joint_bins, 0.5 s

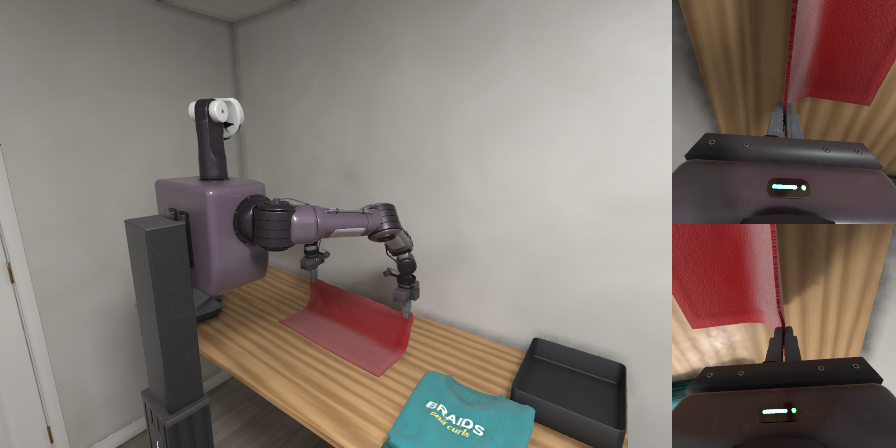R joints 87 23 -125 51 -53 16 -144, 641 -259 140, 11 0 -99, 99 0 11, 3. L joints 87 19 -126 51 -53 15 -140, 642 226 141, 11 0 -99, -99 0 -11, 3. Torso joints 884. Base. Camera -413 -844 779, 73 64 -24, 66 -75 0

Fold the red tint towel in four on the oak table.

124 121 126 115 128 134 125 1 124 123 126 116 130 134 125 1 128 128 128 128
